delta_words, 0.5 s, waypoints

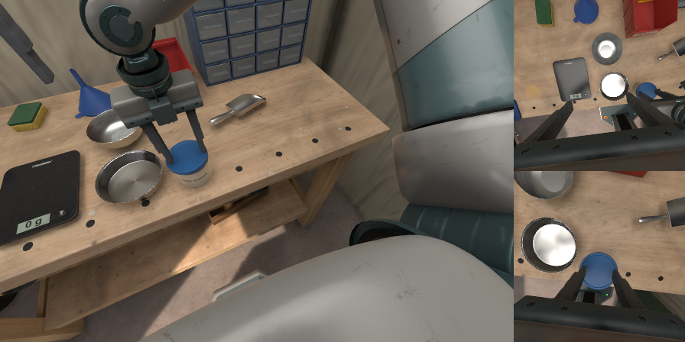R -157 357 298, 3 100 2, 91 -3 42, 62. L -378 172 265, 0 100 0, 91 0 42, 128. Camera 1334, 0 82 57, 100 0 0

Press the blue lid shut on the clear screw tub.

R left 1 up 8 away 1 tipnear 1 tipleft 1 L left 1 down 1 away 3 tipaway 0
